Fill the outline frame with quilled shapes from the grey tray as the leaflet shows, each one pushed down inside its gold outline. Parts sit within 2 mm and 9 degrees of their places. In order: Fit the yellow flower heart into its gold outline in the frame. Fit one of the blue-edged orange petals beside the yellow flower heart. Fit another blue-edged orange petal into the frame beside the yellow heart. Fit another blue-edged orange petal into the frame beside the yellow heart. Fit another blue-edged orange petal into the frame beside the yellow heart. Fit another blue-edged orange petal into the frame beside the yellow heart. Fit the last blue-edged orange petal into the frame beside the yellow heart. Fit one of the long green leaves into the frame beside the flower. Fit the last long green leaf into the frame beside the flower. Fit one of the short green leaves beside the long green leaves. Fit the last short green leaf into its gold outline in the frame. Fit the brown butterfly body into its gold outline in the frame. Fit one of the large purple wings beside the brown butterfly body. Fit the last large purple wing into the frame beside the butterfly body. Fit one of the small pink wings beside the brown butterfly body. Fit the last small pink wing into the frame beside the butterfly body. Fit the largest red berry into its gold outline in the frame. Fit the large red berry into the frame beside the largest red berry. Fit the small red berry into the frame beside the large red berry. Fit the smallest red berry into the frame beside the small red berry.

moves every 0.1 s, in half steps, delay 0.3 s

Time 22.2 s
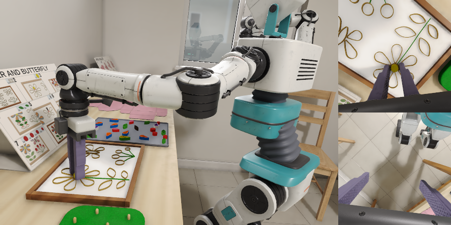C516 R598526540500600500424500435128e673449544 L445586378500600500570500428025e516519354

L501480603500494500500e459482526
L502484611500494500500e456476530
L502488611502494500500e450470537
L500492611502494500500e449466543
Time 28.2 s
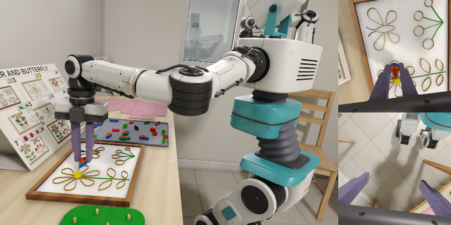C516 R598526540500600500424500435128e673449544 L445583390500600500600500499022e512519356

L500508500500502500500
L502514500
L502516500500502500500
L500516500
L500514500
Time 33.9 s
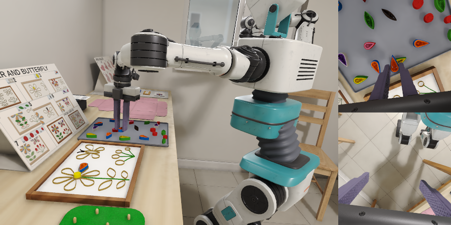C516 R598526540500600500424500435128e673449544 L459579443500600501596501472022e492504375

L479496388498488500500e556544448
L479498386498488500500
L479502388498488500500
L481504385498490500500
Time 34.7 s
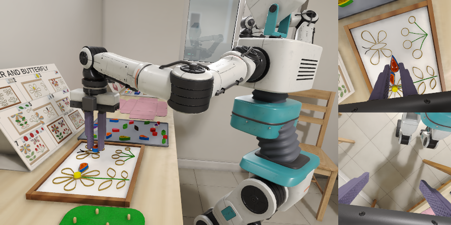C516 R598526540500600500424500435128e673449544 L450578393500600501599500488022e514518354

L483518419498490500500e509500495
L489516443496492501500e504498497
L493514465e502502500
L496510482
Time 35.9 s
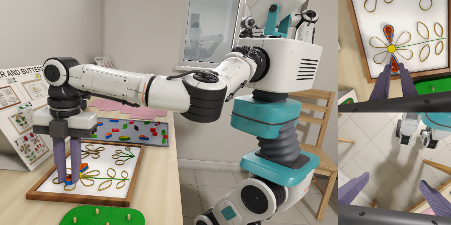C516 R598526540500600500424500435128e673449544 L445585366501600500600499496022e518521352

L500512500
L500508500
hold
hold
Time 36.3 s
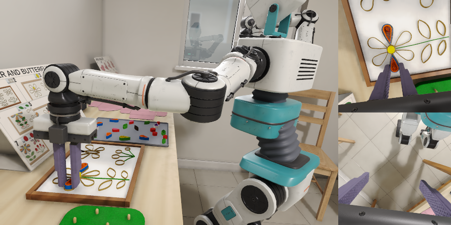C516 R598526540500600500424500435128e673449544 L445587366500600500600500495022e518521352

L500504500500500500510
L500504500500500500508
hold
hold
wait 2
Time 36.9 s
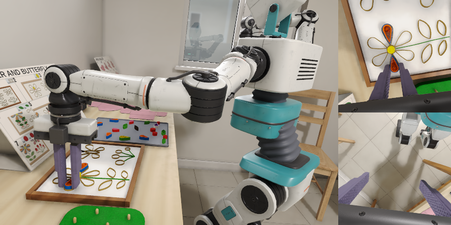C516 R598527540500600500424500435128e673449544 L445588366500600500600500495032e519521352

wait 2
L500484500
L501468504
L500464528
L500468559e487498508
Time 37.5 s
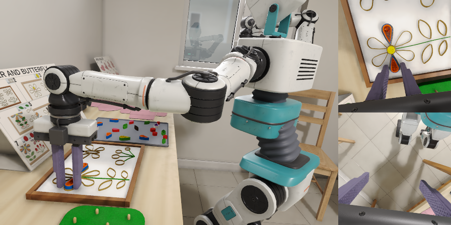C516 R598526540500600500424500435128e673449544 L445588366500600500600500495030e519521352

L502474591e477498513
L503480613e466488519
L502484623e461482523
L502490625e450476533
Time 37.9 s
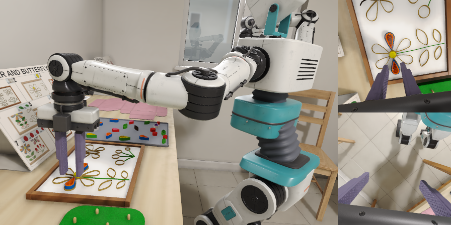C516 R598526540500600500424500435128e673449544 L445580375500600500600500496030e516520354

L502496625
L502498625
L502502625
L500508625
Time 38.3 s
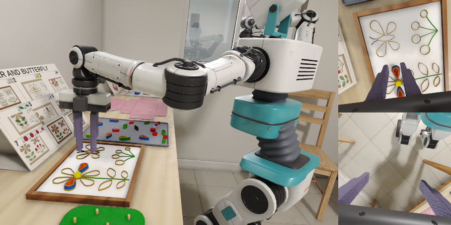C516 R598526540500600500424500435128e673449544 L446577403500600499600500495030e505514361

L500514625
L502518621
L502522607
L499526589e467476571
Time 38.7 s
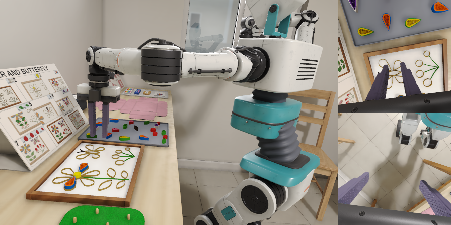C516 R598526540500600500424500435128e673449544 L446578430500600499600500496030e492504375

L500528561
L499524536
L498514516
hold
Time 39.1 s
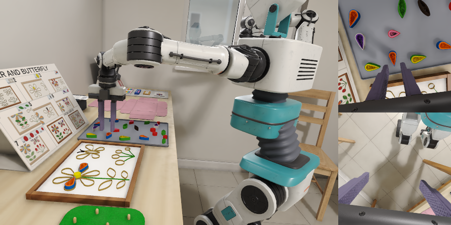C516 R598526540500600500424500435128e673449544 L447583452501600499600499495030e484499391

hold
hold
L500500500
L500502500
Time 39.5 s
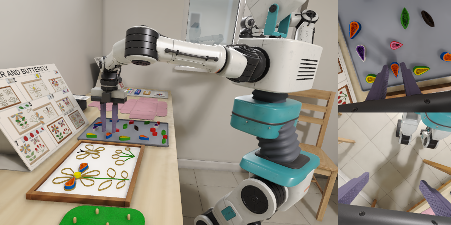C516 R598526540500600500424500435128e673449544 L447586455500600500600500496030e483499393

L500512498500498500500
L500520498500496500500
L500514498
hold
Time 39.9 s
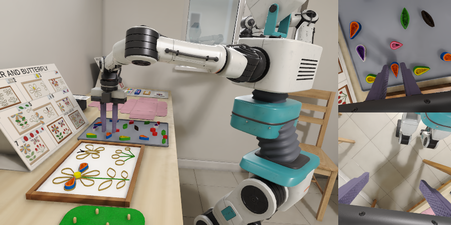C516 R598526540500600500424500435128e673449544 L447587455500600500600500496030e483499393

hold
L500500500500500500490
hold
hold
hold
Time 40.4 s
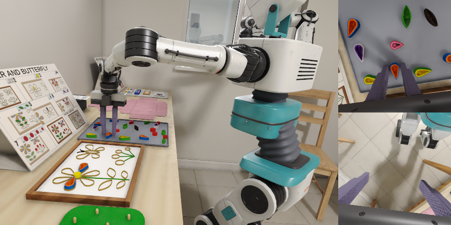C516 R598526540500600500424500435128e673449544 L447589455500600500600500497030e483500393

hold
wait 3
L500486500
L499470496
L497462476500490500500
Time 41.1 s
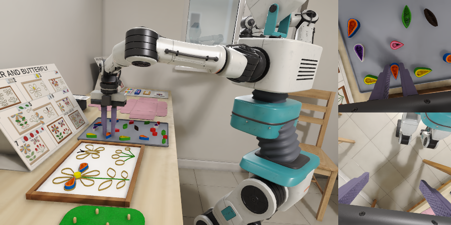C516 R598526540500600500424500435128e673449544 L447589455500600500600500497022e483500393

L494464450500480500500
L487468419500468500500
L482474395500456500500
L481482384500452500500
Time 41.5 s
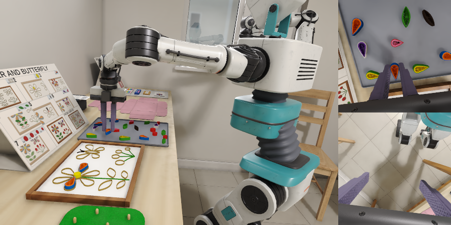C516 R598526540500600500424500435128e673449544 L446582451500600500600500503022e486500387

L483490381498452500500
L483496383498452498500
L481502384498450498500
L481508382498450500500e539536463
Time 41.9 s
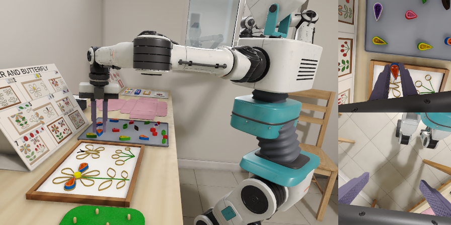C516 R598526540500600500424500435128e673449544 L442577428500600501594500535022e495506371

L481512385498452500495e534532469
L483516399500456500500
L487520415498460500500
L490520441498470500500
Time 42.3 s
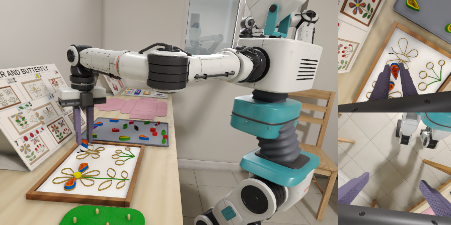C516 R598526540500600500424500435128e673449544 L438578402500600501574499567022e503513362

L493518465498480500500
L496512482498490500500
hold
hold
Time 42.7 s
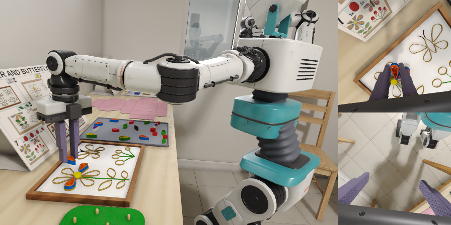C516 R598526540500600500424500435128e673449544 L435582385501600501553499585022e506515360

hold
hold
hold
L500506500500496500500
L500514500500494500500
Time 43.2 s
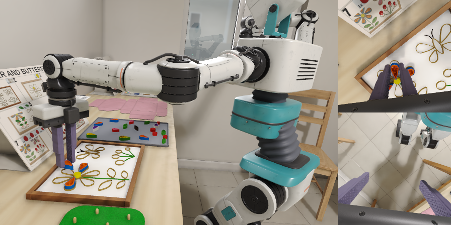C516 R598526540500600500424500435128e673449544 L435583384500600500551500586022e506515360

L500516500
L500516500
L500514500
L500512500
hold
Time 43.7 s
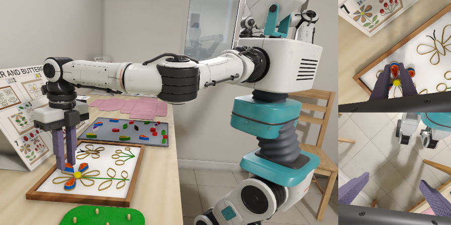C516 R598526540500600500424500435128e673449544 L435586384501600500549500587022e506515360

L500504500
hold
hold
L500504500500500500510
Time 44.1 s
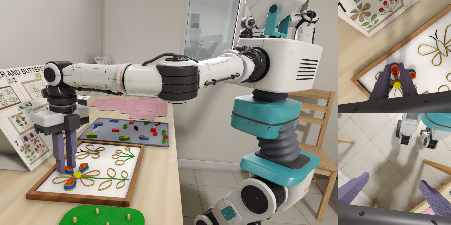C516 R598526540500600500424500435128e673449544 L435588384500600500549500587021e506514360

L500504500500500500508
hold
hold
hold
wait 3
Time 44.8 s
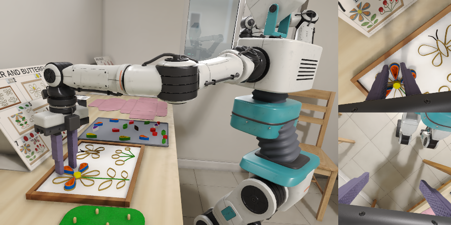C516 R598526540500600500424500435128e673449544 L435588384500600500549500587029e506515360

L500484500
L503468504
L515464522e509510495
L530468546500498500500
L546474573
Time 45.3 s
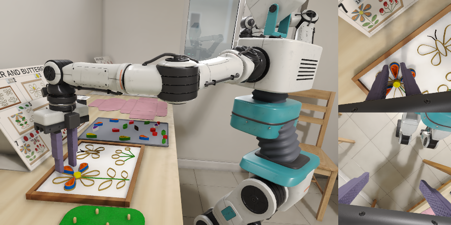C516 R598526540500600500424500435128e673449544 L435585384500600500549500587029e506514360

L558480591500498500500
L563484599e498502502
L566490600502496498500e489502509
L566496602502496498500
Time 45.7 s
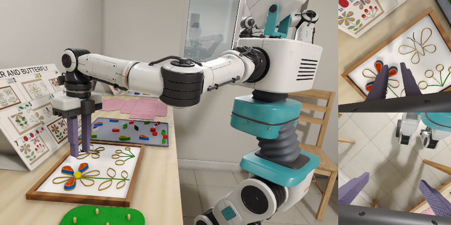C516 R598526540500600500424500435128e673449544 L445578399499600500548501588029e508516358

L566500602
L566504602502498498500
L566508602
L566512602502498498500
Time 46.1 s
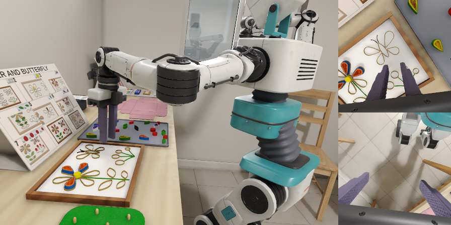C516 R598526540500600500424500435128e673449544 L459577421499600500546501589029e504514361

L564518601502496498500
L556524588
L546528573502498500500
L533528550
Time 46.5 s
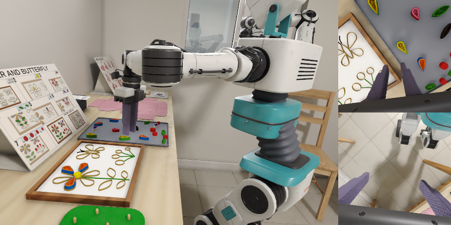C516 R598526540500600500424500435128e673449544 L474580444500600500544501590029e494506372

L520526530
L508516515
hold
hold
